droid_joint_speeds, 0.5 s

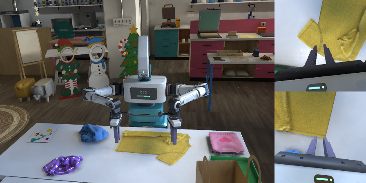R joints 103 27 -95 84 101 -92 -34, 512 -130 833, 0 -1 -100, 100 0 0, 25. L joints 113 38 -109 82 109 -89 -30, 524 241 853, -2 0 -100, -94 -34 1, 26. Torso joints 194. Base. Camera 1930 280 1725, -92 -17 -35, -17 99 -4

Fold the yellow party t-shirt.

[-0.03, -0.02, -0.04, -0.04, -0.02, 0.06, -0.03, 0.80, -0.27, -0.45, 0.09, -0.87, -0.05, -0.04, -0.99, 0.80, 0.002, 0.000, 0.000, 0.000]
